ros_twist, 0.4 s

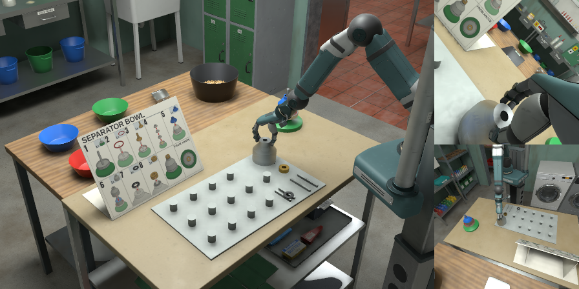R 525 291 97, 0 0 -100, 86 51 0, 44, tips 15 18 125, 24 77 126, 6 77 126. Base. Camera -883 1121 1158, 76 -34 -55, -41 -91 0

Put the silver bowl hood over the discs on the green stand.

twist: {linear: {x: 0.000, y: 0.000, z: 0.000}, angular: {x: 0.00, y: 0.00, z: 0.00}}
gripper: {position: 0.021}
thumb: {thumb_x: 0.005, thumb_y: 0.068, thumb_z: -0.020}
index: {index_x: -0.004, index_y: -0.041, index_z: -0.010}
middle: {middle_x: -0.002, middle_y: -0.035, middle_z: -0.012}
cmd_vel: {linear: {x: 0.000, y: 0.000}, angular: {z: 0.000}}
